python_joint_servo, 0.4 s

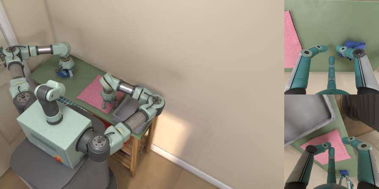R joints 85 19 -85 119 -135 111 121, 404 -2 119, 10 10 -99, -55 84 3, 24, tips 0 -10 147, 34 20 147, -9 5 146. L joints 90 62 -97 103 117 -99 13, 474 373 78, 2 1 -100, -53 85 0, 29, tips 0 23 146, 19 -11 147, -20 -11 146. Torso joints 311. Base. Camera -315 -561 1388, 55 26 -79, 51 -86 7
right.servo_j([1.487, 0.327, -1.475, 2.083, -2.357, 1.929, 2.112])
right.gripper.move(0.024)
right.move_thumb(0.000, -0.010, 0.147)
right.move_index(0.034, 0.020, 0.147)
right.move_middle(-0.009, 0.005, 0.146)
left.servo_j([1.570, 1.087, -1.695, 1.798, 2.046, -1.731, 0.229])
left.gripper.move(0.029)
left.move_thumb(0.000, 0.023, 0.146)
left.move_index(0.019, -0.011, 0.147)
left.move_middle(-0.020, -0.011, 0.146)
torso.move(0.311)
base.move(0.000, 0.000, 0.000)

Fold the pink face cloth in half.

right.servo_j([1.457, 0.278, -1.527, 2.041, -2.401, 1.931, 2.141])
right.gripper.move(0.023)
right.move_thumb(0.000, -0.011, 0.147)
right.move_middle(-0.009, 0.005, 0.147)
left.servo_j([1.523, 1.052, -1.670, 2.026, 1.967, -1.732, 0.032])
left.gripper.move(0.030)
left.move_thumb(0.000, 0.022, 0.147)
left.move_middle(-0.020, -0.012, 0.146)
